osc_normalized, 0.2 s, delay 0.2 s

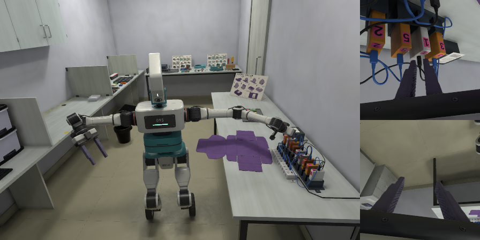R 427 -330 213, 33 47 -82, -82 57 0, 70. L 192 881 140, -42 68 -60, -85 -52 0, 16. Base. Camera 1431 111 860, -91 2 -40, 4 100 -6

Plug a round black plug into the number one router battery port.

[0.000, 0.000, 0.000, 0.000, 0.000, 0.000, -0.09, 0.138, -0.105, 0.150, 0.000, 0.000, 0.000, 0.22, 0.000, 0.000, 0.000]
